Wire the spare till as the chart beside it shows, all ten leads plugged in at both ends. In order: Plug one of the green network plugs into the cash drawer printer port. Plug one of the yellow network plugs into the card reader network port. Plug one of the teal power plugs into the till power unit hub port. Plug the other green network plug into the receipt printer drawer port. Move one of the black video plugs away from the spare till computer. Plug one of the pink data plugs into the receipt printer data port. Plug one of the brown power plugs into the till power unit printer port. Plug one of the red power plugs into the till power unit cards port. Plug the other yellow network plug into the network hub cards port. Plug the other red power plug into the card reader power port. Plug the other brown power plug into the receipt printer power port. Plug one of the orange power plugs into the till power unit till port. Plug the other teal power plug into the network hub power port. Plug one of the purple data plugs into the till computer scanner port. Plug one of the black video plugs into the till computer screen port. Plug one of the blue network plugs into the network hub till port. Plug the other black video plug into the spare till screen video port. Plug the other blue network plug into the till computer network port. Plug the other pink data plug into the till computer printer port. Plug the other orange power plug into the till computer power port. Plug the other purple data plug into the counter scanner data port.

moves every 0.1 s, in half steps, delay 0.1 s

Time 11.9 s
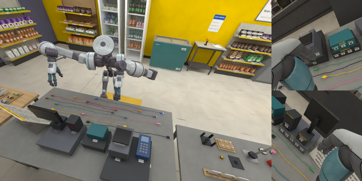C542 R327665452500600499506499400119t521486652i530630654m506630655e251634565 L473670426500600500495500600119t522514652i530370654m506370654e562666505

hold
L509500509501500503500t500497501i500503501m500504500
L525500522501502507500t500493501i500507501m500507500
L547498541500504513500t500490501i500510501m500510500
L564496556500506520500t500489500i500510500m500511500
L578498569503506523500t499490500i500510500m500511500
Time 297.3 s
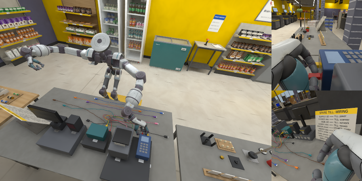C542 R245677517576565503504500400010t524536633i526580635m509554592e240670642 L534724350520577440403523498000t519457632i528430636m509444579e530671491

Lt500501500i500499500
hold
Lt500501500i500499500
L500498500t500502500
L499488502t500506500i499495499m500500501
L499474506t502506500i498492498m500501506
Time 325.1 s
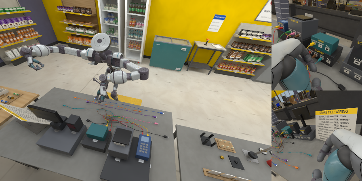C542 R245677517576565503504500400010t524536633i526580635m509554592e240671642 L414711434454577457440509580007t524461633i526422635m509446593e534661495

L401502562503534508500e471502476
L402502560503534508500e468502474
L402502560503534508500e464502473
Re500494500 L402502560503534508500e459500470
L401502562503534508500e454500470
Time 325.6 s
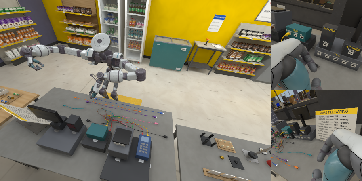C542 R245677517576565503504500400010t524536633i526580635m509554592e240671642 L392711449441575472462505592007t524461633i526422635m509446593e527661490

L401502562501534507500e451502469
L402504560501534507500e451506469
L401502558503534508500e446512469
L403508559503532508500e440512468
L406518556503530508500e440522468
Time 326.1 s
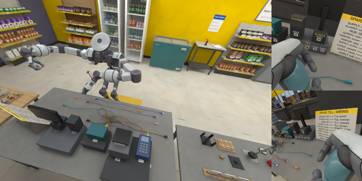C542 R245677517576565503504500400010t524536633i526580635m509554592e240670642 L364712467431572494492501600007t524461633i526422635m509446593e510662480

L420538545501526507500e445534472
L439562532502518505500e454552476
L461578517501510503500e466560482
L474584508501504503500e473564487
L484586501e479566493
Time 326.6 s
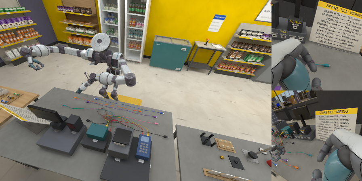C542 R245677517576565503504500400010t524536633i526580635m509554592e240670642 L348725476429570506509501600007t524461633i526422635m509446593e499673474

L486582502e483564494
L488568501e488554497
L491552500e490538498
L496526500
L499510502
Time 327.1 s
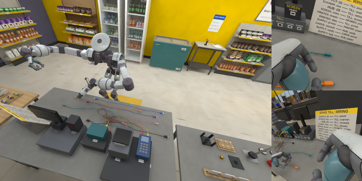C542 R245677517576565503504500400010t524536633i526580635m509554592e240670642 L345742476428569506509500600007t524461633i526422635m509446593e495684474

hold
hold
hold
L482508501t500503500i500497500
L464518501
L449526501e442520487
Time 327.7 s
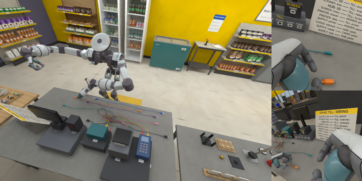C542 R245677517576565503504500400010t524536633i526580635m509554592e240670642 L343743476428569506509500600009t524463633i526421635m509446593e492687473

L445528499e440522488
L454530499e449524492
L467532500500498500500e462528496
L481528502e477524498
L491524500e487520500
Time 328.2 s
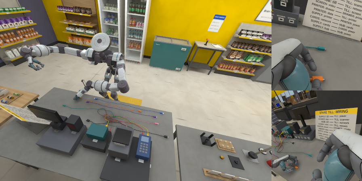C542 R245677517576565503504500400010t524536633i526580635m509554592e240670642 L332750476428569506509500600011t524464633i526419635m509446593e482691471

L496514500e496512500
Le497504501
hold
hold
hold
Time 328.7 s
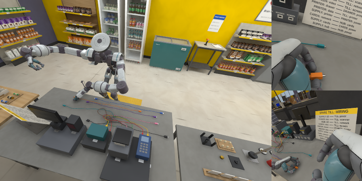C542 R245677517576565503504500400010t524536633i526580635m509554592e240670642 L331753476428569506508500600011t524464633i526419635m509446593e480693471

Lt500496500i500503500
Lt500494500i500505500
hold
Li501505500
Li501505500
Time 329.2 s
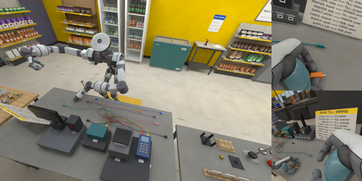C542 R245677517576565503504500400010t524536633i526580635m509554592e240670642 L331753476428569506508500600004t524459633i526423635m509446593e480694471

Lt500498500i501505500
Lt500497500i500505500
Lt501492496i501508496m500500498
Lt502483491i503517490m500501496
Lt503475486i505523485
